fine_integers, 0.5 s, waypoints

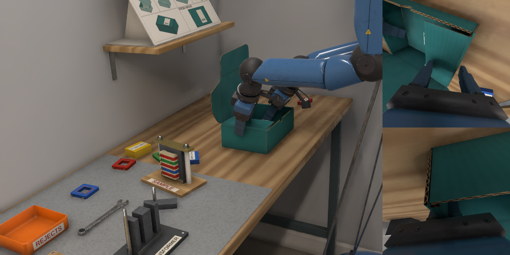R 452 -105 28, 51 0 -86, -1 100 -1, 13. L 447 110 84, 33 -37 -87, -3 92 -40, 62. Base. Camera -143 1323 595, 51 -78 -36, -85 -52 -7
45249,-10521,2822,-188,26097,-73,1314,44690,11034,8431,-1352,27586,-5670,6191,0,0,0

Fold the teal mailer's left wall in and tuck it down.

45249,-10489,2015,-400,26128,23,0,44633,11484,5000,-690,26609,-1265,3793,-2,14,9
